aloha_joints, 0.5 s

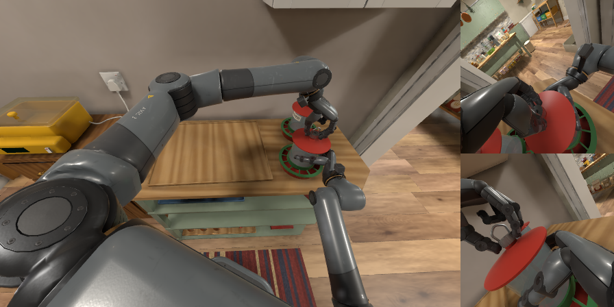R joints 2 12 -21 108 9 -27 84, 625 -73 852, 46 85 -26, 88 -48 0, 96, tips 17 -15 121, 29 107 123, 6 101 125, -17 99 122. L joints 83 36 -67 80 101 -59 -20, 623 -67 941, -1 0 -100, -21 98 1, 28, tips 17 -25 123, 26 -69 125, 6 -70 124, -13 -41 58. Torso joints 559. Base. Head 25 49. Camera 120 33 1315, 59 27 -76, 42 -91 0
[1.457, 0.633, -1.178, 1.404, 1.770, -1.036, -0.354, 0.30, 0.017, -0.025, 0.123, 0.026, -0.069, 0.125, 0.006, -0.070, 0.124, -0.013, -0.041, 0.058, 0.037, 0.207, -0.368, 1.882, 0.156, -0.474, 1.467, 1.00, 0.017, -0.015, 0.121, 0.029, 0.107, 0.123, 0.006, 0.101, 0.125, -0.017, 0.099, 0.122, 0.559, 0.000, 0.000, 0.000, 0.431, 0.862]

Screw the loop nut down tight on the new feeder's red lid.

[1.535, 0.699, -1.396, 1.707, 1.097, -1.063, 1.050, 0.35, 0.017, -0.022, 0.123, 0.025, -0.072, 0.125, 0.006, -0.072, 0.124, -0.013, -0.040, 0.065, 0.036, 0.208, -0.368, 1.884, 0.158, -0.476, 1.465, 0.91, 0.014, -0.001, 0.123, 0.029, 0.086, 0.128, 0.007, 0.095, 0.125, -0.017, 0.095, 0.123, 0.556, 0.000, 0.000, 0.000, 0.430, 0.862]
